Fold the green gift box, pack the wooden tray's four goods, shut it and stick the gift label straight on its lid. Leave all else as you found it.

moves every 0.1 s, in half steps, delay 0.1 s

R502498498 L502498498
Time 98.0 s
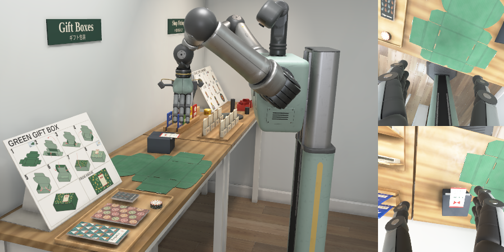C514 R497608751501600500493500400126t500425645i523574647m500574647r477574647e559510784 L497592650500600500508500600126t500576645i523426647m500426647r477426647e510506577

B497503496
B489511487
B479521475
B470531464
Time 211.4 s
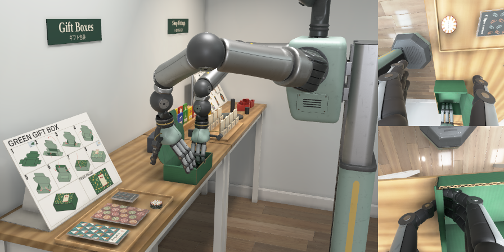C514 R516652683500600499467500406005t500489643i523512645m500512645r477511645e558538729 L485623597513598515412504547126t500576645i523426647m500426647r477426647e512522528

R494502503t500502500i500499500m500499500r500499500 L419498414489490509500
R498502502t500499500i500501500m500501500r500500499 L420500412489492507500
Rr500501500 L421502415489492507500
R502500502t500501500i500499500m500499500r500499500 L423510417489490507500
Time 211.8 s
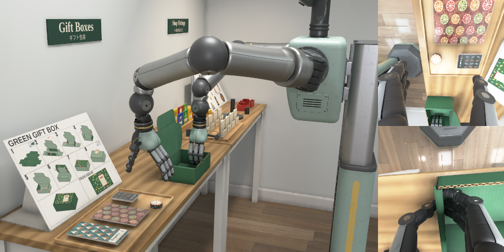C514 R515652683500600500467500406007t500487643i523512646m500512645r477512645e557538729 L467623578507599509409503540126t500576645i523426647m500426647r477426647e514524525

R502480502t500501499i500500499m500500499r500499500 L423524419489490509500
R502456500t500499500i500502500m500501500r500501500 L434540428489492509500e484534521
R502430500t500495500i500506500m500506500r500505500 L456550450491494507500e484540521
R504414500t500496500i500503500m500503500r500504500 L478552474493494505500e486538519
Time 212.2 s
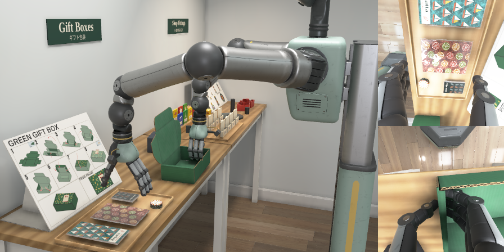C514 R514646683500600500467500406009t500487643i523514645m500513645r477513645e558535729 L451631561502600502406501534126t500576645i523426647m500426647r477426647e512528527

R512412503t500494500i500504500m500505500r500505500 L493532493
R517420508t500496501i500502501m500503501r500503501
R512420519498500500500t500493501i500506501m500507501r500506501e525450516
R505420533496500502500t500491501i500509501m500509501r500509501
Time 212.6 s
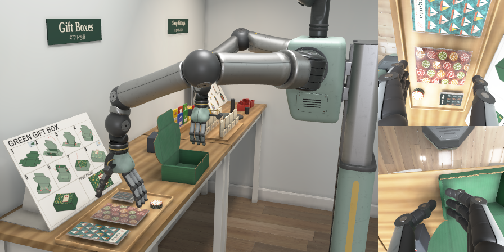C514 R516627684500600499467499406019t500481644i523518646m500518645r477518645e562524733 L448637559500600500405500532126t500576645i523426647m500426647r477426647e510533529

R499436556494500501500t500488501i500511501m500511501r500512501 L504498500
R497454576494500501500t500487501i500512500m500512501r500513501
R496470588494500501500t500488500i500511500m500511500r500511500
R496484588494502501500m500507500r500506500
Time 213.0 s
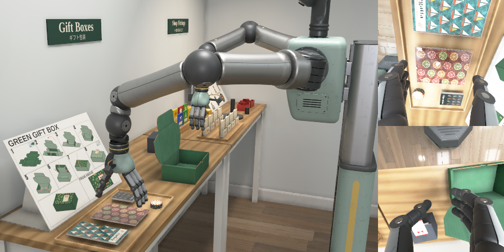C514 R515615698498600495467495406043t500470645i523530647m500531647r477531647e572517741 L448637559500600500405500532126t500576645i523426647m500426647r477426647e510533529

R497492576496502502500t500495500i500504500r500503500
R499496558498500502500m500501500e523498516
R501498530
R501498508
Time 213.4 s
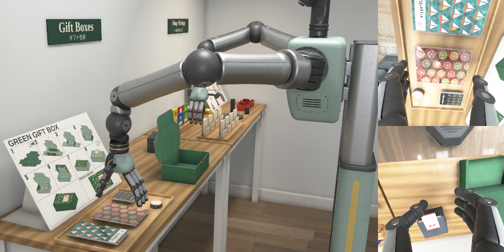C514 R514613712497600492466491406054t500463645i523535647m500535646r477535647e580517747 L449637559500600500405500532126t500576645i523426647m500426647r477426647e510533529

hold
hold
hold
Lt500504497i500495498m500496498r500495498
Lt500513491i500486492m500486492r500486492
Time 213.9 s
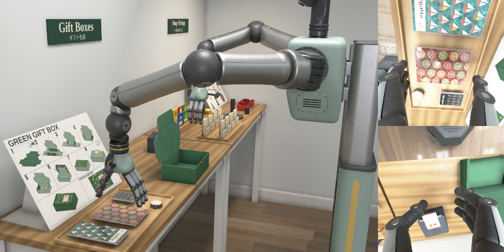C514 R514613712497600492466492406054t500463645i523535647m500535646r477535647e580516748 L448637559500600500405500532126t500576645i523426647m500426647r477426647e510533529

Lt500522484i500478486m500478486r500477486
Lt500523482i500478486m500477485r500477485
Lt500517486i500483488m500483488r500483488
Lt500510491
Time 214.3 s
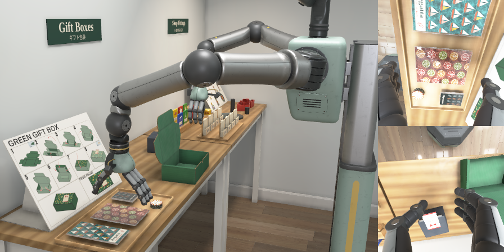C514 R514613712497600492466492406054t500463645i523535647m500535646r477535647e580516748 L449637559500600500405500532126t500592634i523407636m500407635r477406635e510533529

hold
hold
L500520504t500499502i500501501m500502501r500501501
L499544506t500495505i500506504m500506504r500506504
